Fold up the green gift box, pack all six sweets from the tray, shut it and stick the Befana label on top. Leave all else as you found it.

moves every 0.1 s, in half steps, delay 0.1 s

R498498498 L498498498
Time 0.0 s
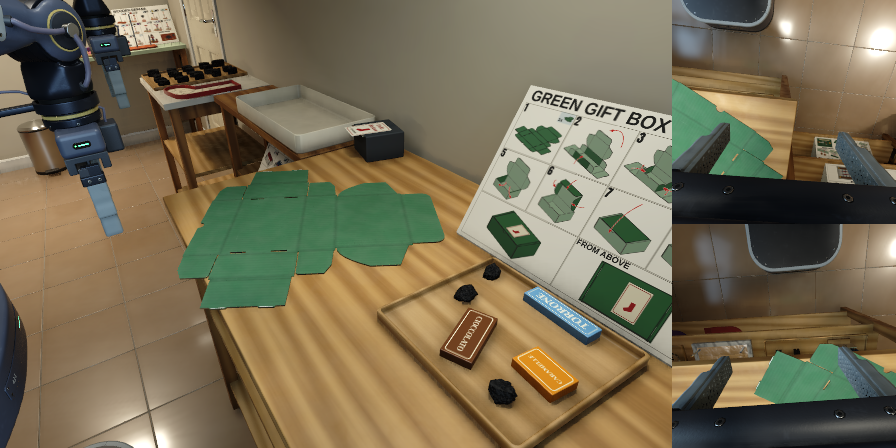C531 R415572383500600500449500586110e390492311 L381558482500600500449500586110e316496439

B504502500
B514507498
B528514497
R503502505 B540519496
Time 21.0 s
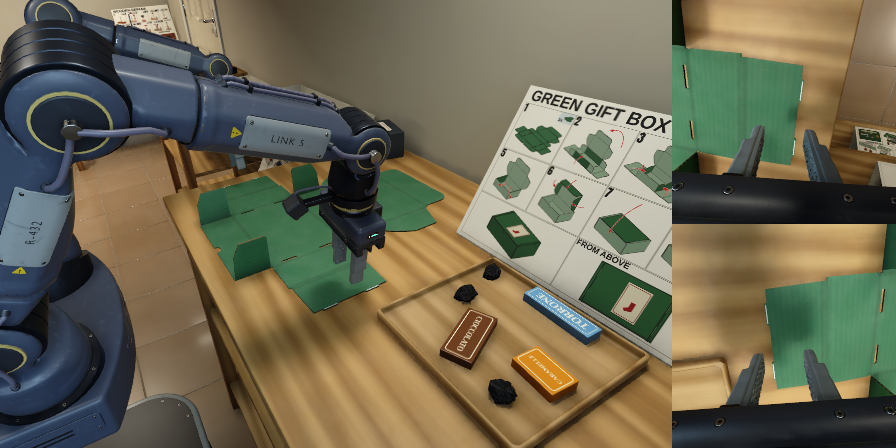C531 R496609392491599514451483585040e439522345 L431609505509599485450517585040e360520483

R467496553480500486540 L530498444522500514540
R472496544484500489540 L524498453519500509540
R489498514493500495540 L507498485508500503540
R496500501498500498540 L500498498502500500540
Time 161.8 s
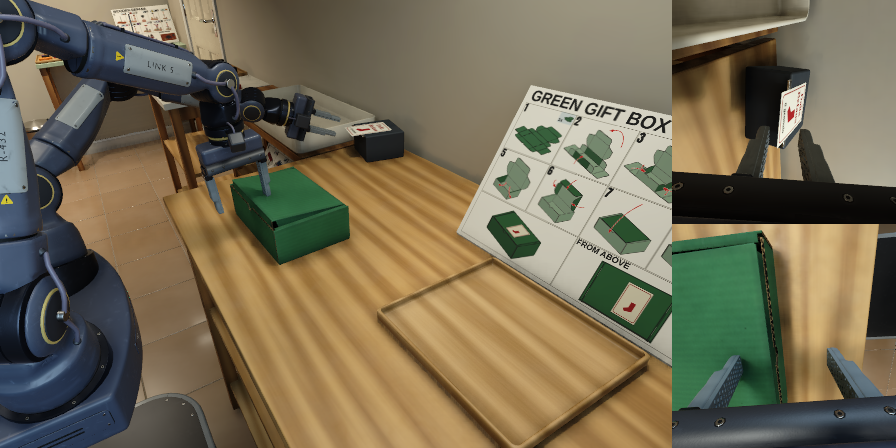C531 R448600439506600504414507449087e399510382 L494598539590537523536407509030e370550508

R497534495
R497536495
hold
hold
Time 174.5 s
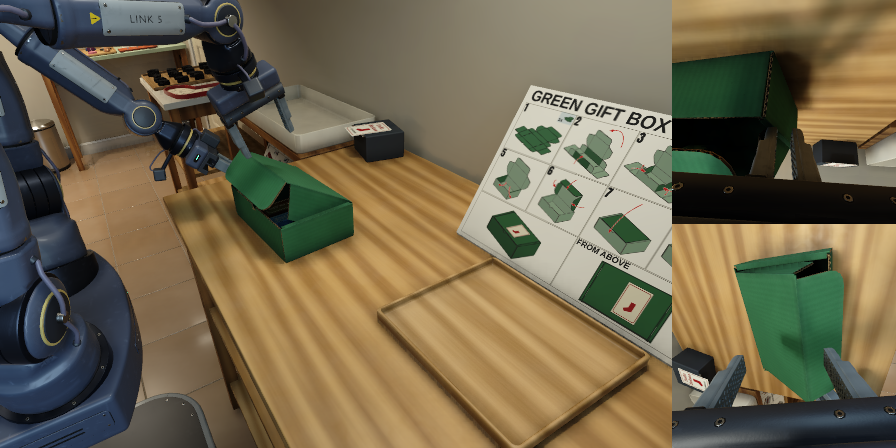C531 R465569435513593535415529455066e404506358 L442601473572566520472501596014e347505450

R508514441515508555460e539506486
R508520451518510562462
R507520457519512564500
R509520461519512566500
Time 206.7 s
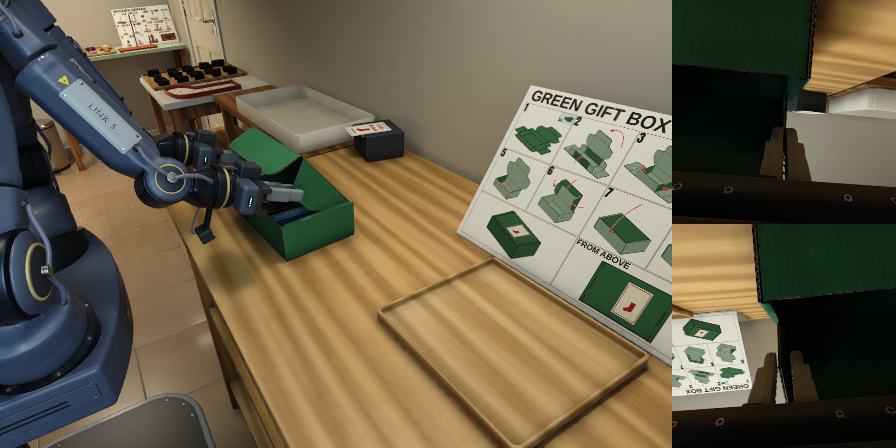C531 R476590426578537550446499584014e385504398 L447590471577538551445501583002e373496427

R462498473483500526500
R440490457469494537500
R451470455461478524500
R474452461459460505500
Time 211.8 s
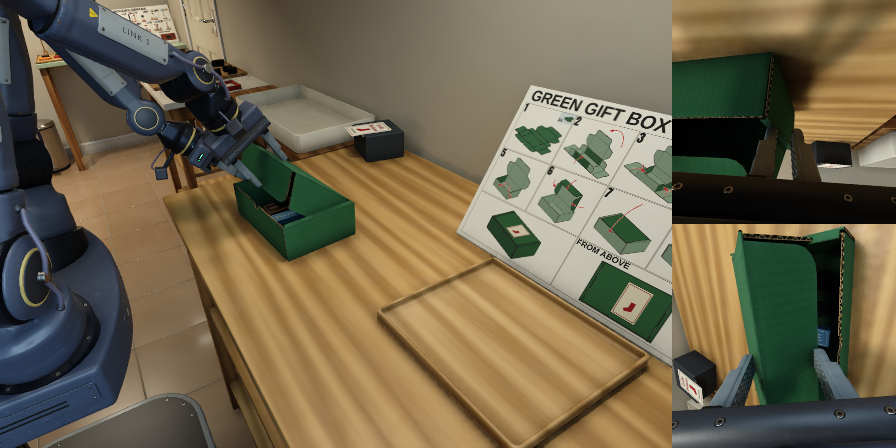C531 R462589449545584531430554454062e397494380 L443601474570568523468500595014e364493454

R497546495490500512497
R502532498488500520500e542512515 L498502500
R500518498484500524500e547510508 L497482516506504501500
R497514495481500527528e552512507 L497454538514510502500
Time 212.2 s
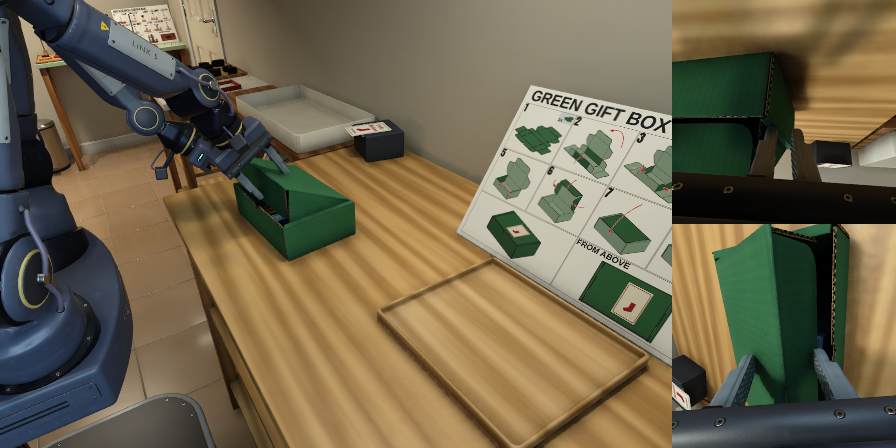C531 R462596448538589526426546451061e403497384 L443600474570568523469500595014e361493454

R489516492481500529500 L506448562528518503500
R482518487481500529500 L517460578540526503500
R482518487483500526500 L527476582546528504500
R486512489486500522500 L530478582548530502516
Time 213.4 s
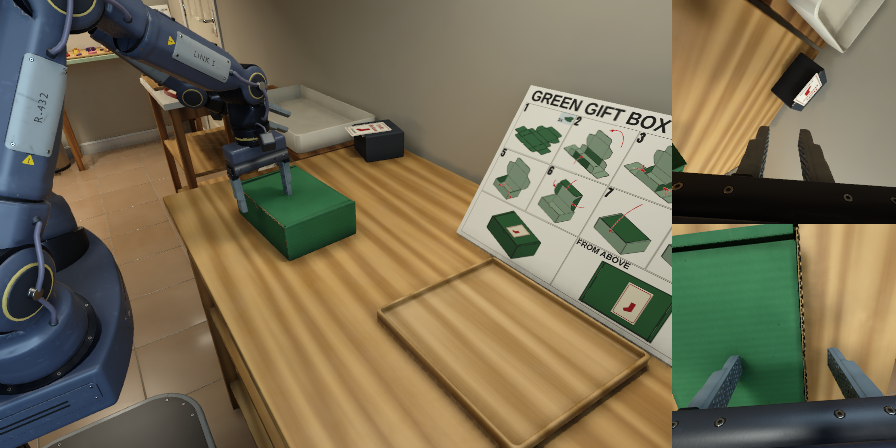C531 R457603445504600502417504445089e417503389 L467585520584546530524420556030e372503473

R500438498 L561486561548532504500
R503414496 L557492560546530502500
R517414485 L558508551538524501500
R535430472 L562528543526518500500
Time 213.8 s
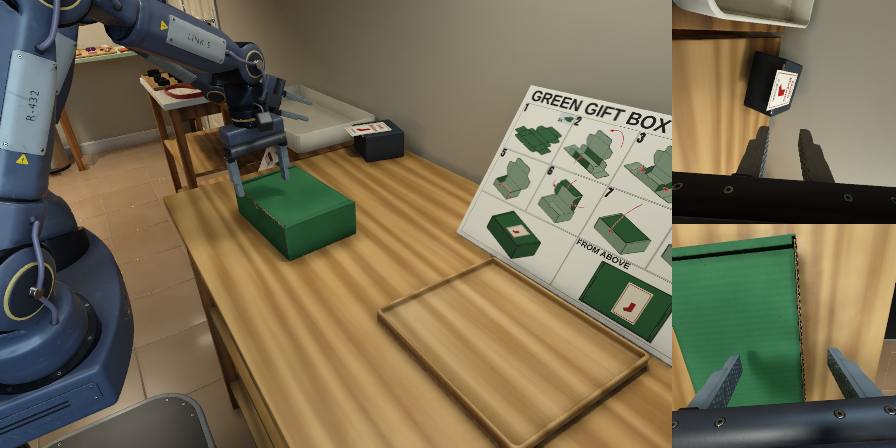C531 R458590445503600502417504445089e416499382 L480584533589539525535408519030e382513481

R556458455500500502500 L564552529514510500500
R573474443e526500478 L563574521
R582482439e529504483 L545558510
R582482437e533508483 L518526503
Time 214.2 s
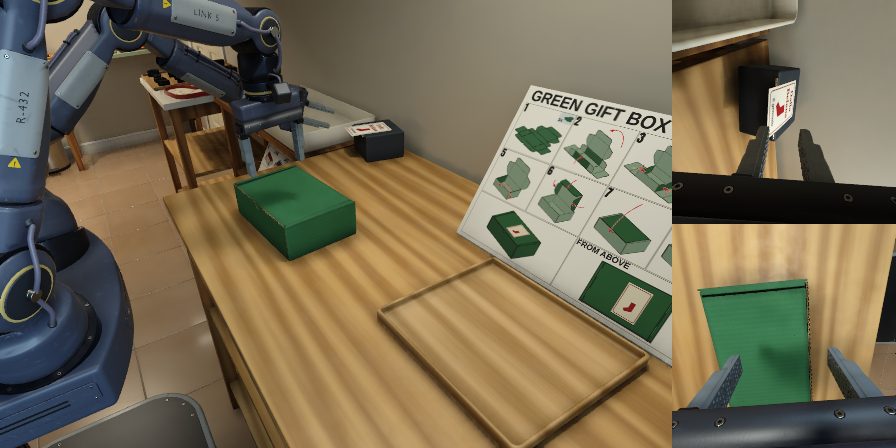C531 R471581435503600502417503445089e421499377 L493596539590537522536407508030e394527486

R582484437e535510486
R582484437
R558488455
R523494482
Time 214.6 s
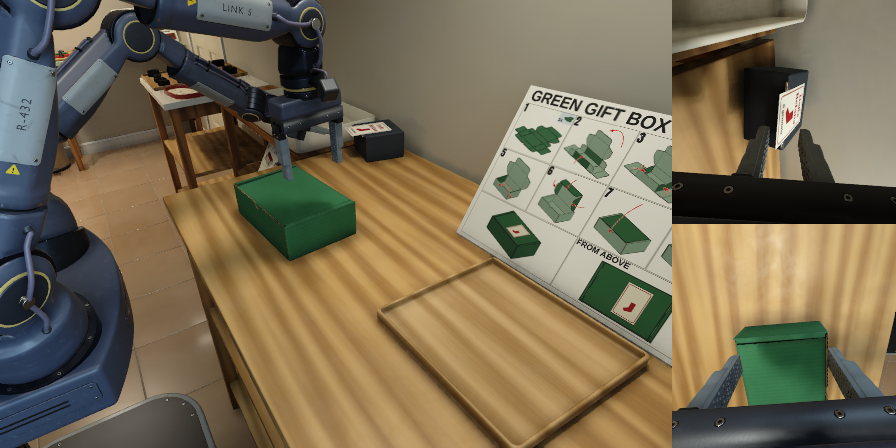C531 R488578422502600502416503445089e427501373 L494597539590537523536407509030e394527486

R503498496498500500500
hold
hold
hold
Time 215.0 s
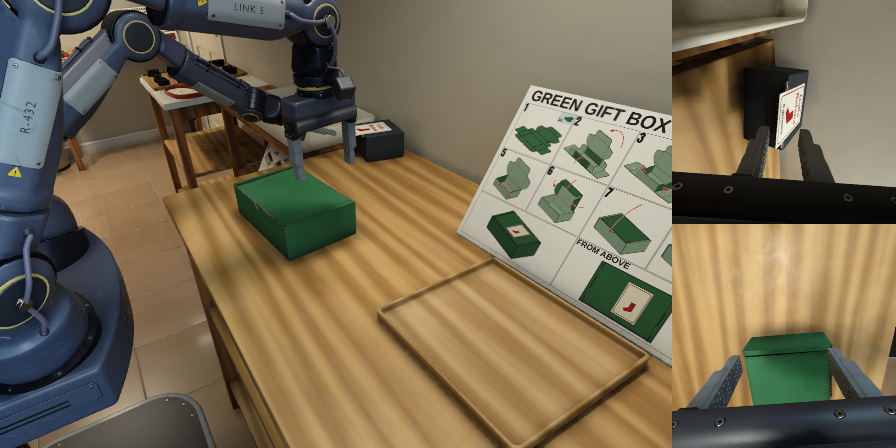C531 R490578422502600501417503445089e428501374 L494598539590537523536407509030e394527486

hold
hold
R496500499 L500498498
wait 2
R498498498502500500460 L530512505500498500494
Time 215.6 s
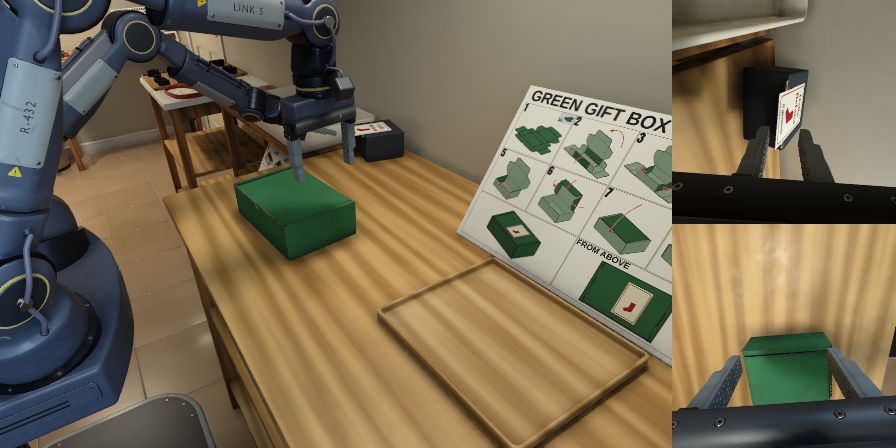C531 R489578422502600501417503445089e427501374 L495598539590537523536407509030e394527486

R498498498502500500460 L559526512
R500500500500500500460 L553528511500500502500
R498498500500500500460 L525512508
R496496497500500500460
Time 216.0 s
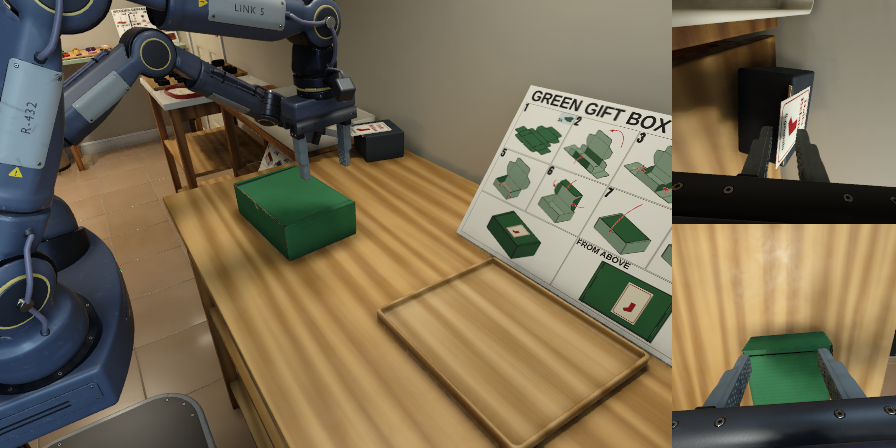C531 R489578422502600502417503445054e427501374 L504602542590538523537407509024e400536487

R498498498500500500460 L500498498
R498500498500500500465
L500500498500500500476
hold
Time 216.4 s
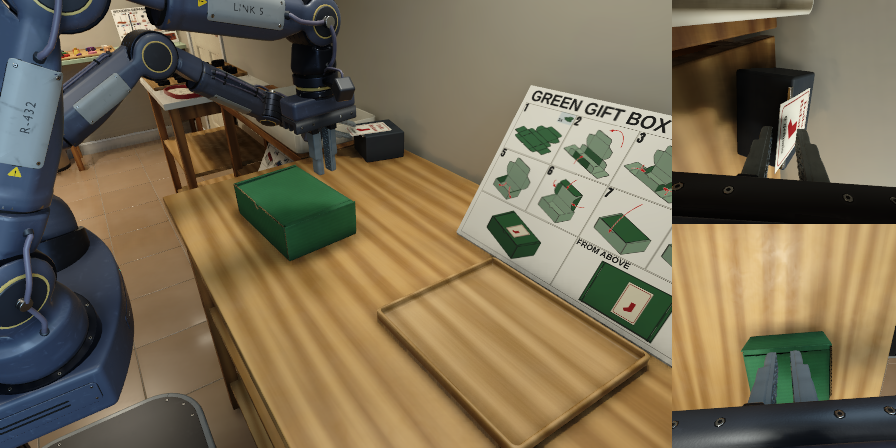C531 R489578422502600502417503445003e427501373 L505602542590538523537407509024e400537487

hold
hold
hold
hold
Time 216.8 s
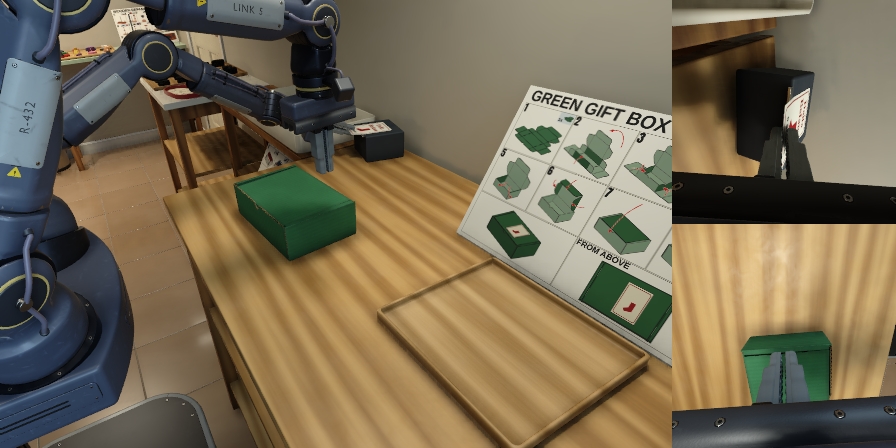C531 R489578422502600502417503445003e427501373 L505601542590537523535407509001e400537487

R500500500
hold
hold
hold
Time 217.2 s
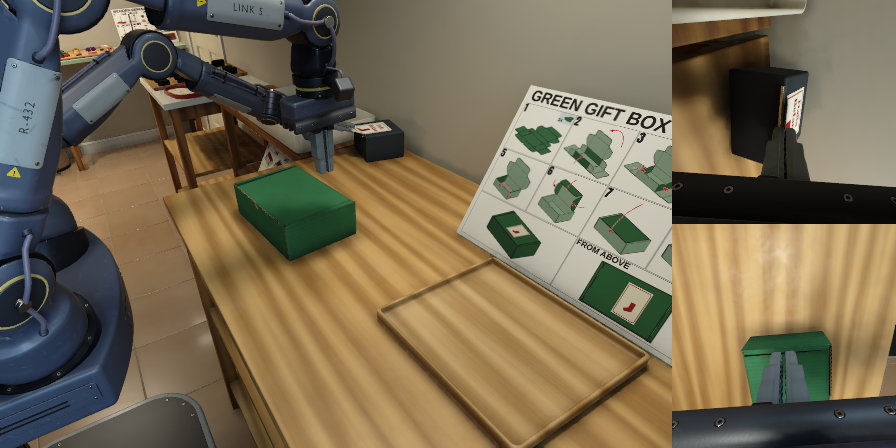C531 R489578422502600502417503445003e428501374 L505600542590536523535407509000e400537487

hold
hold
hold
Le494504509
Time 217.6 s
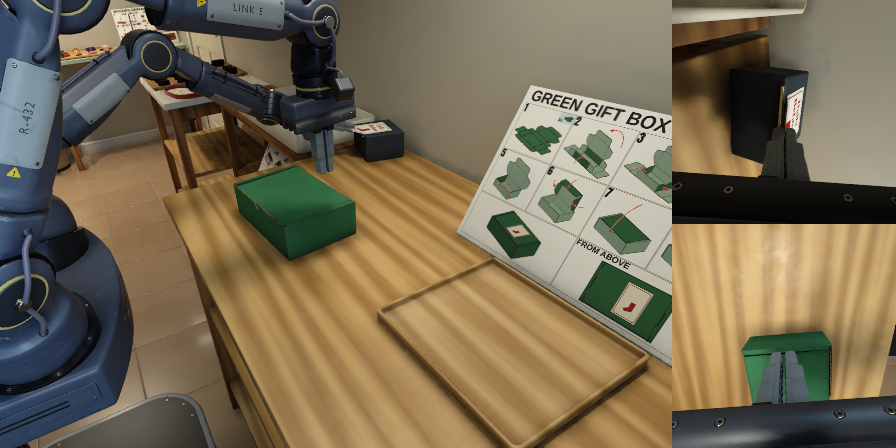C531 R489578422502600502417503445003e428501374 L505600542591536523535407509000e400537487

Le481506525
Le474510534
Le472512536
Le472514536
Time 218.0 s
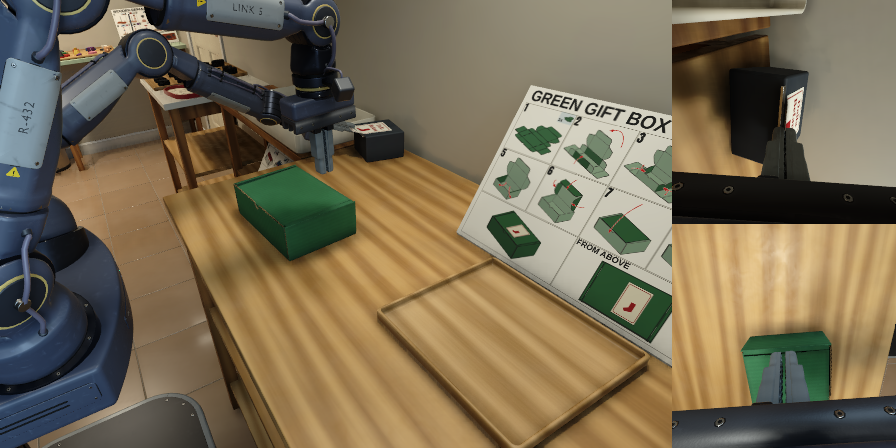C531 R489578422502600502417503445003e428501374 L505600542590536523535407509000e395538494

Le474518534
Le472522536
Le474524534
Le474526532
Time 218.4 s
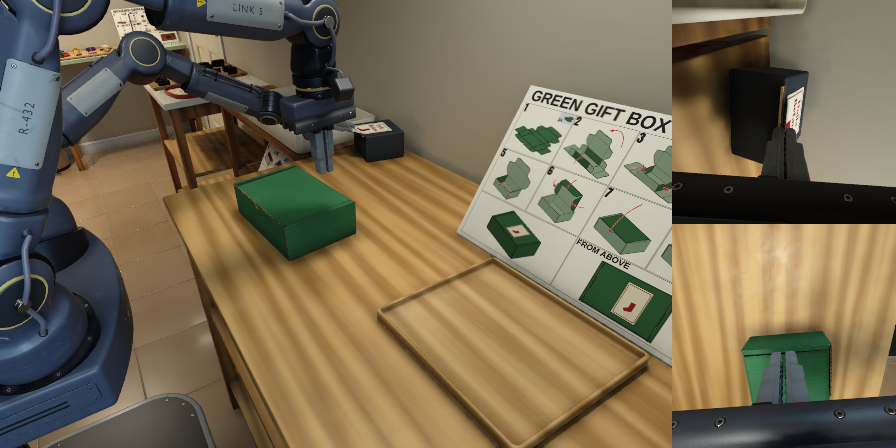C531 R489578422502600502417503445003e428501374 L505600542590536523535407509000e389541501

Le476528530
Le477530528
L492508497
L487498496e484502511
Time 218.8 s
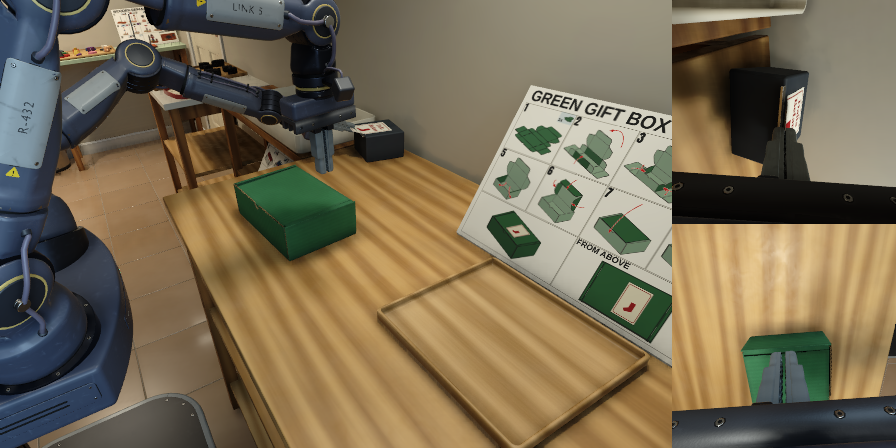C531 R489578422502600502417503445003e428501374 L505600542590536523535407509000e384546506

L479482492e479480504
L468462488e474458496
L454438482500498500500e478420472
L445426476500494500500e481394448
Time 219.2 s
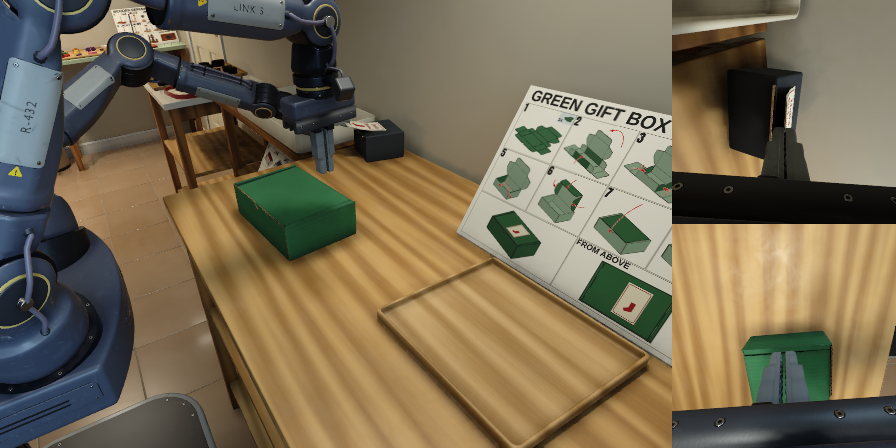C531 R489578422502600502417503445003e427501373 L499593541590538524536407510000e379537505

L443428464500492500500
L446444446500492502500
L456464425500490502500
L465482407500490500500
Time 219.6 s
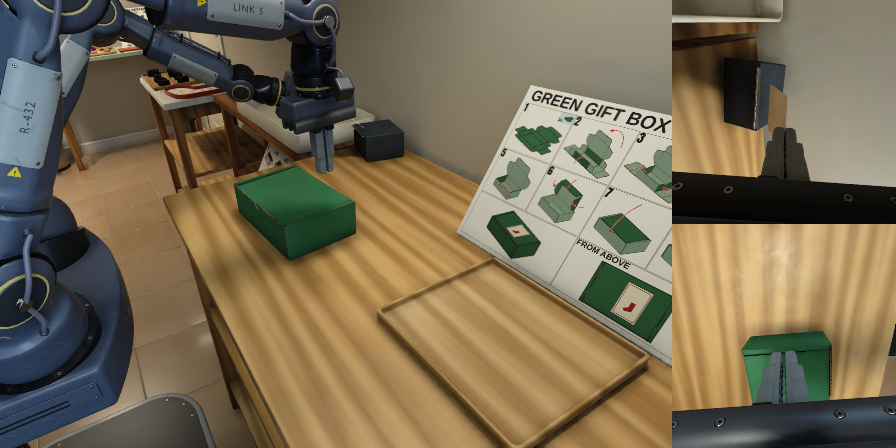C531 R489578422502600502417503445003e427501374 L488581530588538529536407512000e378514486

L469492397502490500500
L468496391502490500500
L470496391500490500500
L472496394500490500500
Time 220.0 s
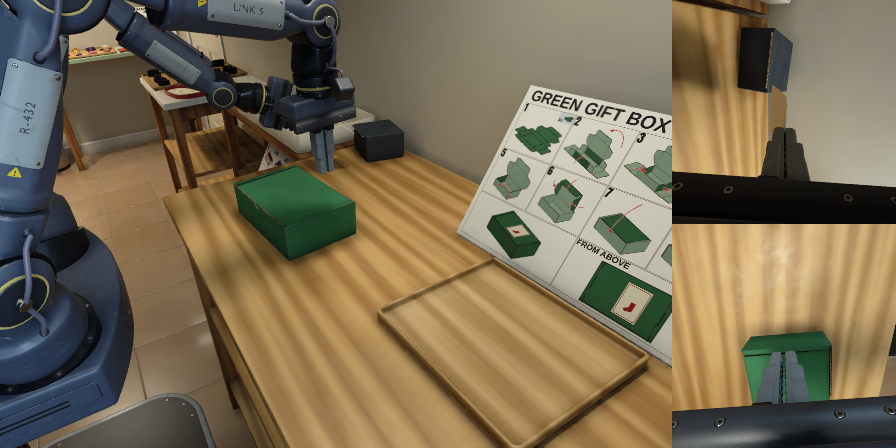C531 R489578422502600502417503445003e427501374 L481580509586537536534407515000e381503462

L470496389500490500500
L470498389502490500500
L470498389502492502500
L470498389502492502500
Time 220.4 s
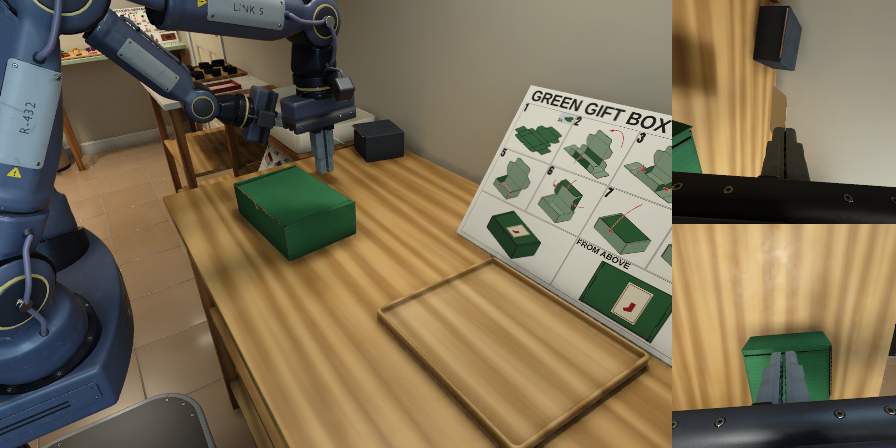C531 R489578422502600502417503445003e427501374 L475580489583537542533407517000e381499445

L470498391500490500500
L470498389500490500500e470514365
L468496389500490500500
L470496393502490500500e451536360
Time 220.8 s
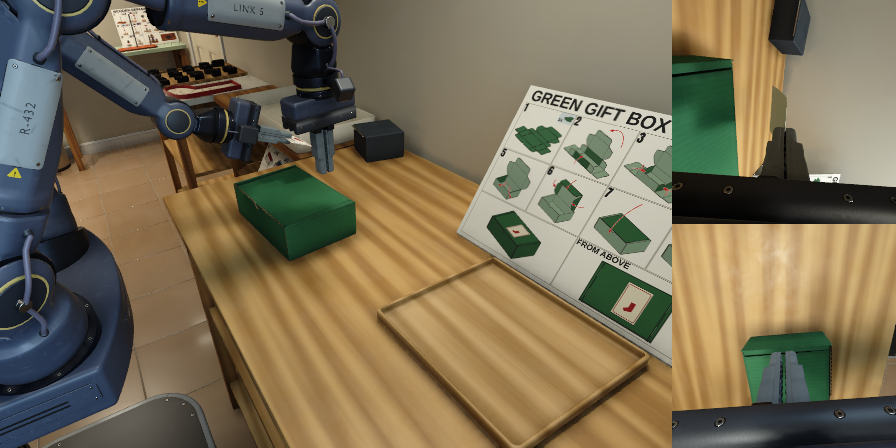C531 R489578421502600502417503445003e428501374 L469579467580538547532407519000e375499418

L477510409502492500500e465542386
L491534436500494500500e495546420
L500538467e512536453
L500520486e510518479
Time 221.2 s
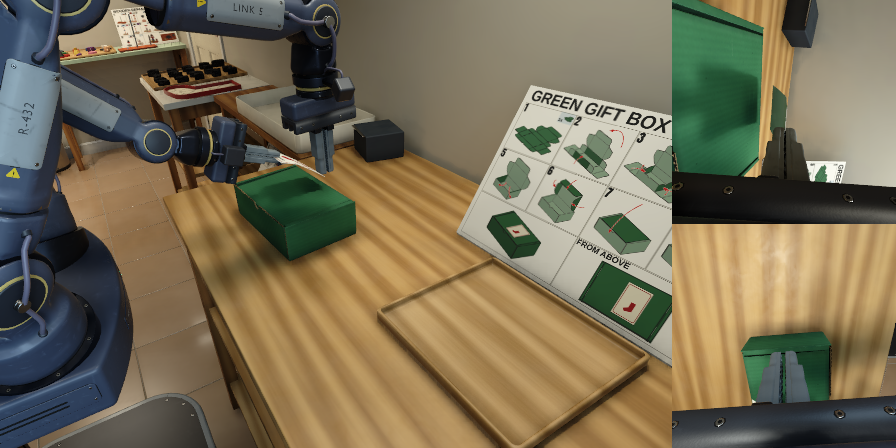C531 R489578421502600502417503445003e428501374 L465584450577537552531407521000e369509392

Le503502496
hold
hold
hold
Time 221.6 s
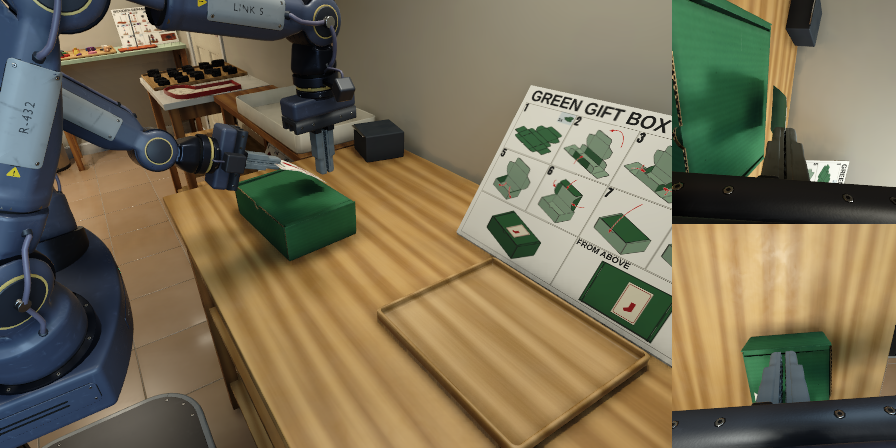C531 R489578421502600502417503445003e428501374 L465585449577538552531407521000e369509392

hold
L498498502
hold
hold
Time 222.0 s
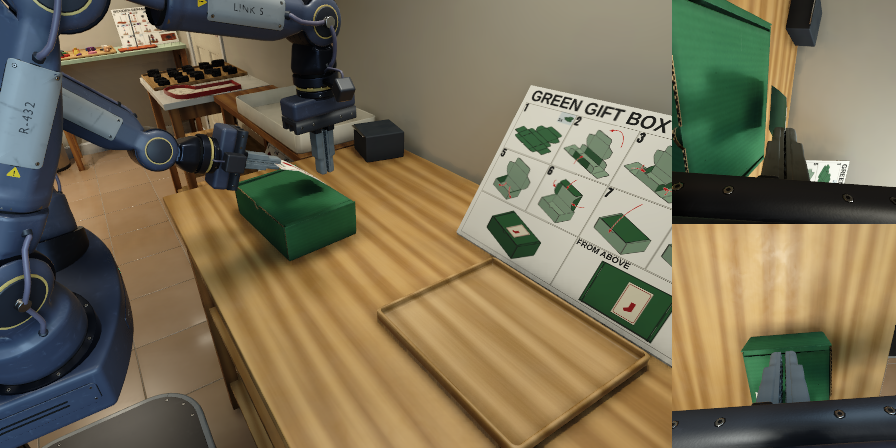C531 R489578421502600502417503445003e428501374 L465584450577538552531407521000e369509392

L498500502
L496508501
R495500507 L496516501
R475512536 L496518501
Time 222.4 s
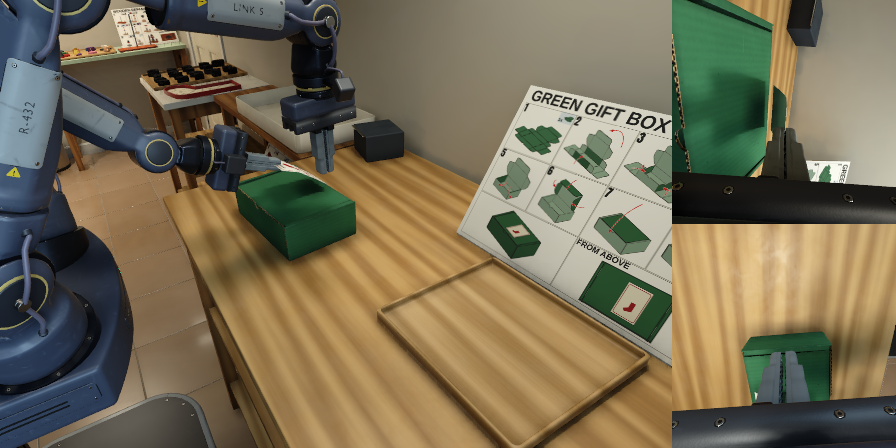C531 R489578422502600502417503445003e428501374 L465586450577538552531407521000e371509392

R453524571 L494518501
R440530589 L489518496
R438530591 L487520494
R443532584 L485526491
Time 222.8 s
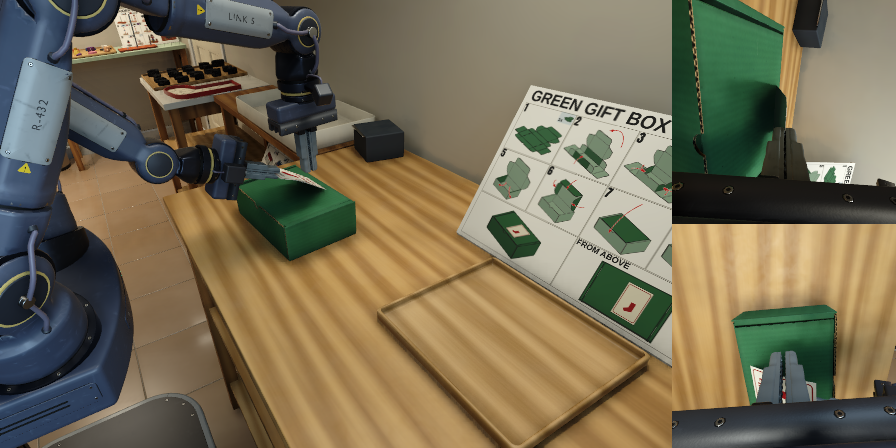C531 R478584439502600502417502445003e425503383 L463591449577538551531407521000e373511392

R448542578500498500500e484524556 L485532491
R459562560 L485536491
R471578542 L489534494
R484564520 L493522495
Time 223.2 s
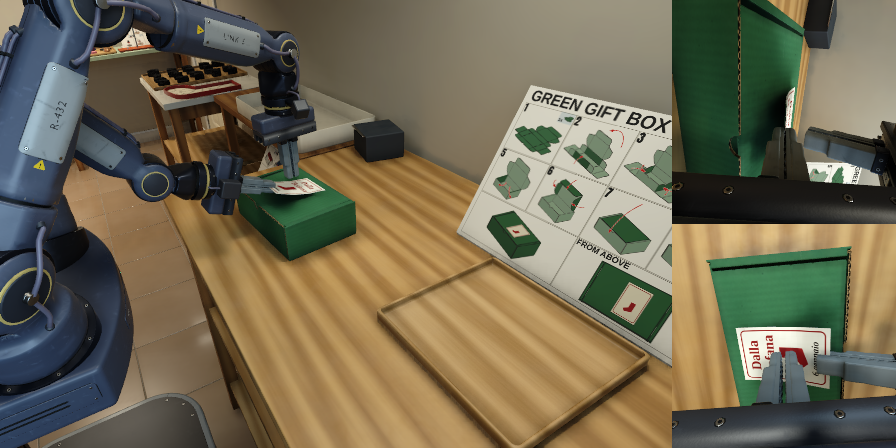C531 R470597452502600501417502444003e424509394 L461598448577537552531407521000e376514390

R493540507
R498520500
R498512498 L498498500500500500514
L500494500
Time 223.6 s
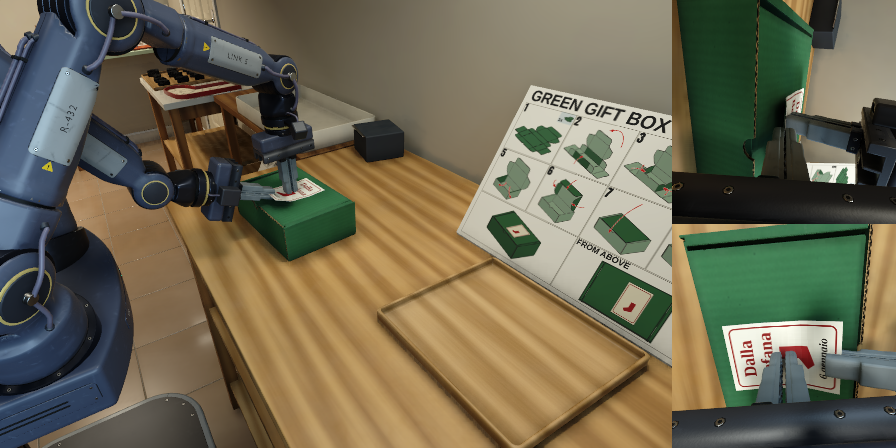C531 R469602453502600502417502444003e424510396 L460600447577538551532408521000e377515390

hold
hold
hold
R500504500
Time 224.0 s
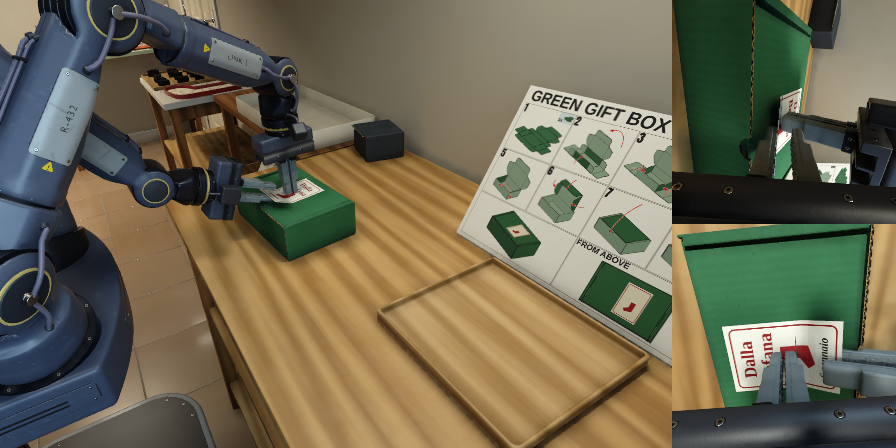C531 R469603453502600501417502444003e425510396 L461599447577538552531407521014e377514390

L496498499
L496496499
L496492499
hold
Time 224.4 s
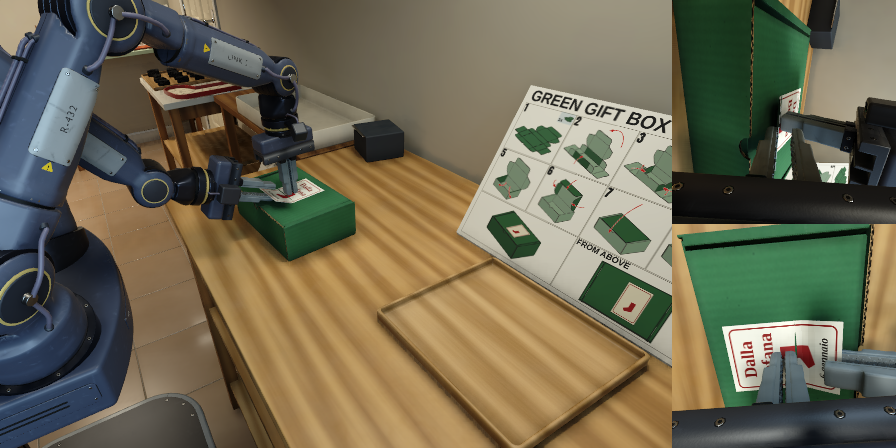C531 R469603453502600501417502444003e425511396 L461598447577538552531407521014e376514390

L496496497
L480492486
R500502500 L459486479500500500526e459484493
R500490500 L444480505e465460528
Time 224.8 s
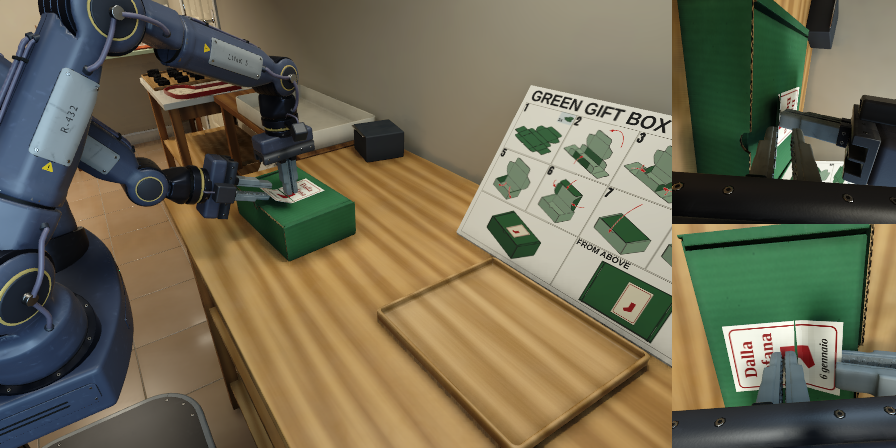C531 R469603453502600501417502444003e425511396 L458597446577538552531407521014e374514389

R500476500500500498540 L441474538500500500540e479446565
R498474500500500498540 L449468562500500500540e484442582
R496482499500500500540 L461466570498500502540
R498492500500500500540 L471468576497500504540
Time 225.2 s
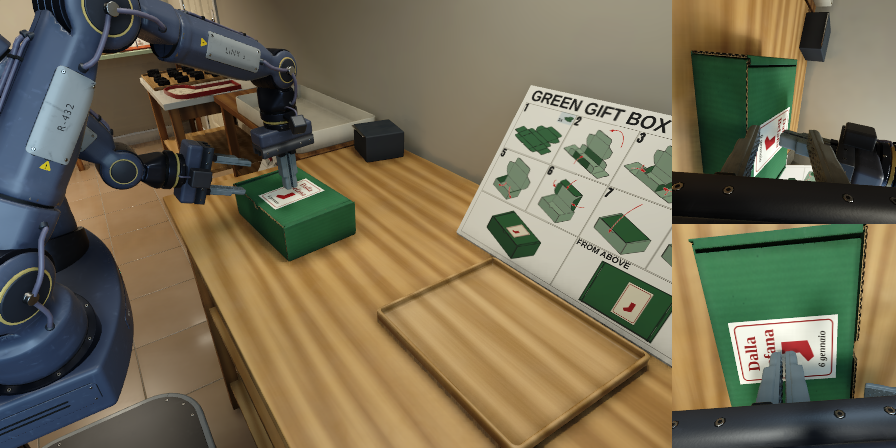C531 R469599453502600501417503444003e424509395 L447591454577538551532408521056e368503400

R500496500500500500540 L474468581497500504540
R498498500500500500540 L476468579497498504533
R498500500500500500540 L479466577497498504500
R498508498500500500537 L477466577497500504500
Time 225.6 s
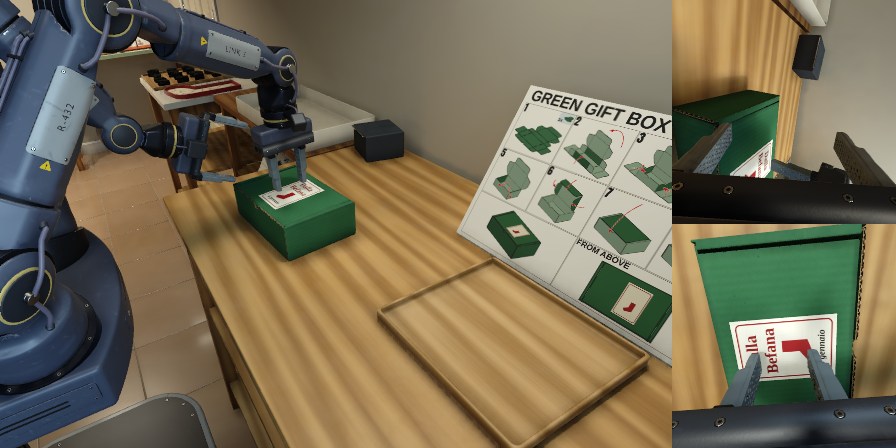C531 R469599453502600501417503444055e424509395 L442585471576542551535409523110e362494420

R498518498 L476466579
R498520498 L476464581499500504500
R498516500 L479466577497498504500
R498510498 L479464577497500504500
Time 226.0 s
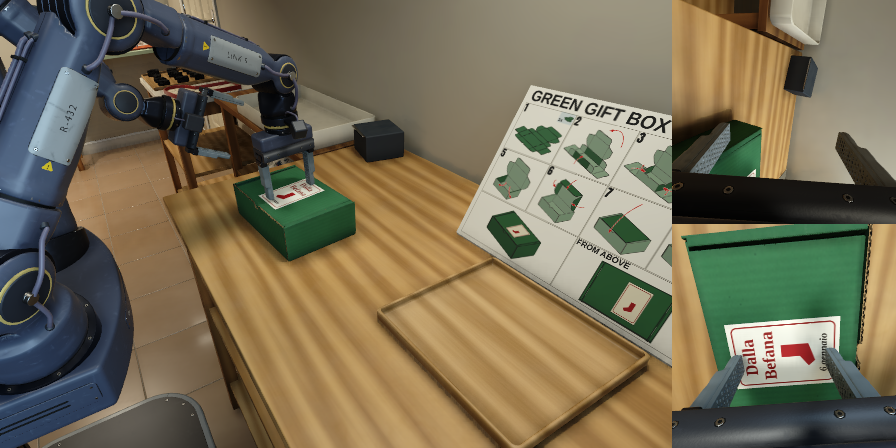C531 R469602453502600501417502444084e424510396 L437578488574545550537411525110e351490438

R498506498 L480468572497500504500
L486480546
R498498498 L496492513
R499464494
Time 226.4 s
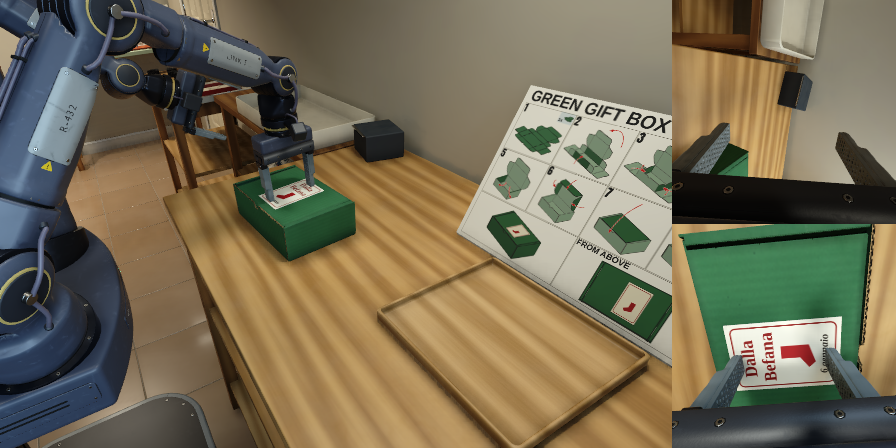C531 R469603453502600501417503444084e424510396 L434573501574547549539412526110e340490449

R502428486500500500526
R509422461503500496500
R517438436505500493500e480456438
R522454417508500489500e478456427
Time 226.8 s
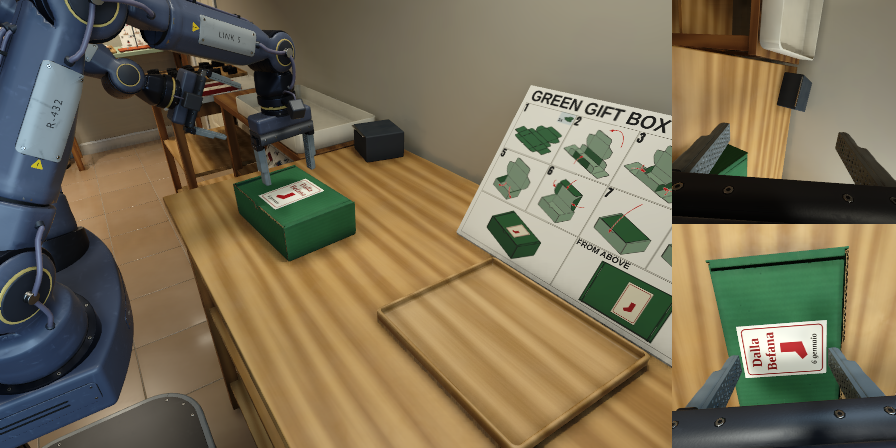C531 R471589446505600504417506444104e422503386 L434573501574547549539412526110e340490449

R523460411508500489500
R524462407506500489500
R526462407506500489500 L498498498
R526462407506500489500
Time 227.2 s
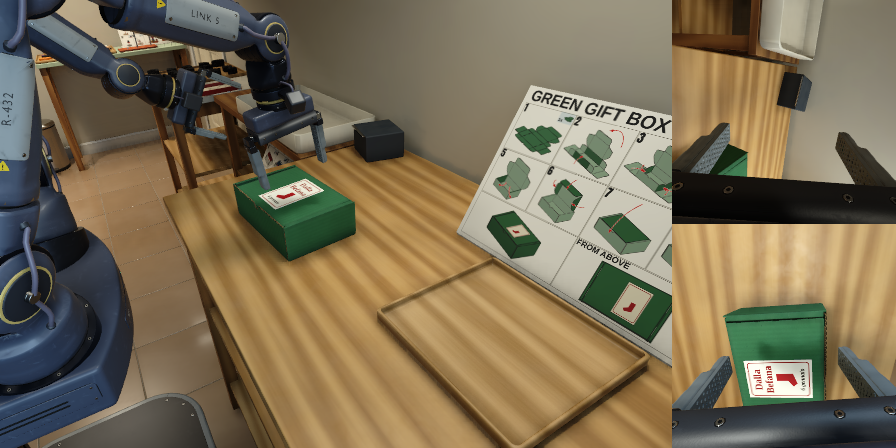C531 R476582429512599508418515445110e418497373 L434573501574547549539412526110e340490449

R524462407506500491500
R525462405508500489500
R523466413506500491500
R514478444503502494500
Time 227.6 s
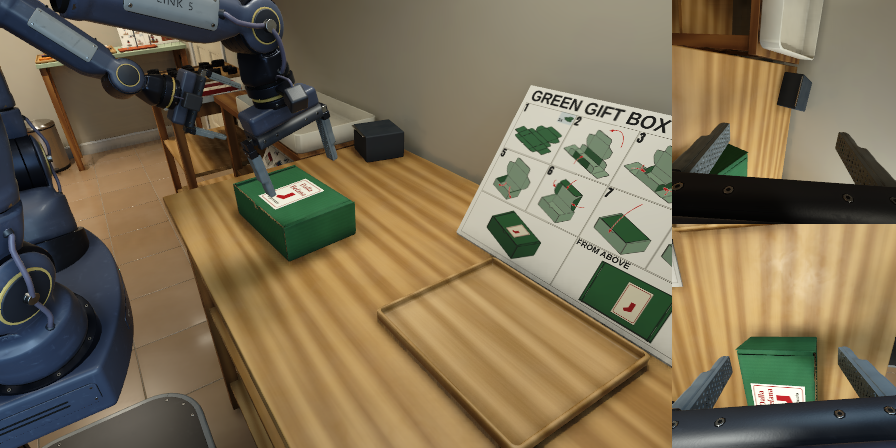C531 R482573407521597514420525446110e414493349 L434573500574547549539412526110e340490449

R504490478
hold
hold
hold
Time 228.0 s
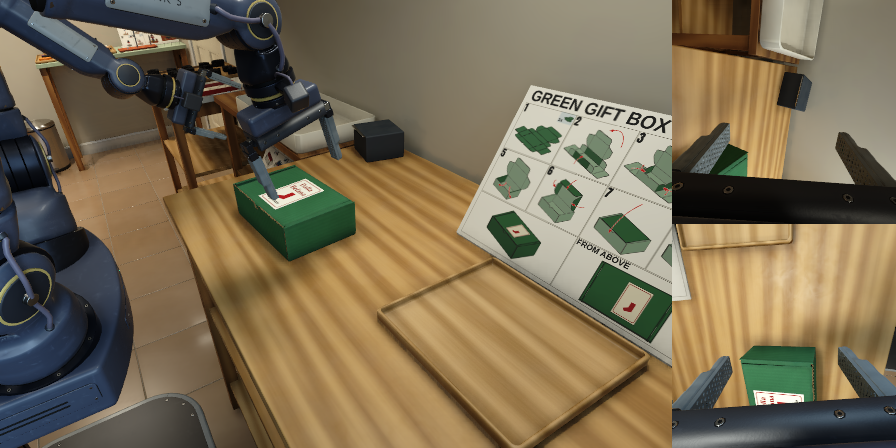C531 R483572405521597514419526447110e413493347 L434573501573547549539412526110e340490449

hold
hold
hold
hold
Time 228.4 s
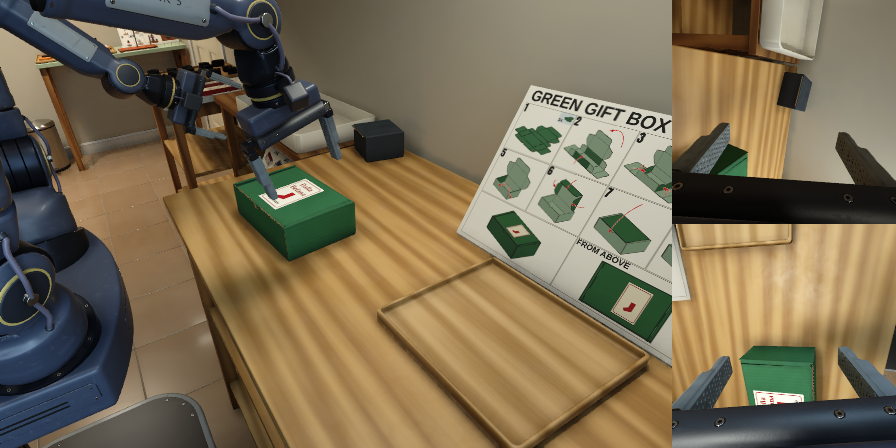C531 R482572405521597514419526447110e413493347 L434573501574547549539412526110e340490449

hold
hold
hold
hold
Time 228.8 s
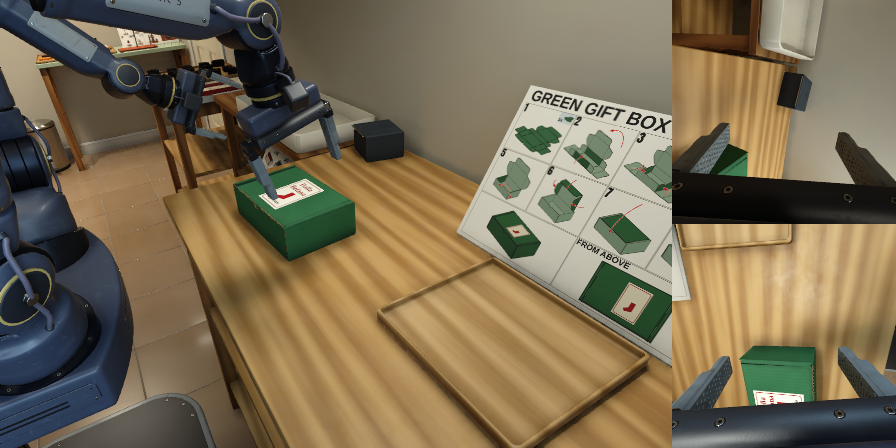C531 R482572405521597514419526447110e413493347 L434573501574547549539412526110e340490449

done
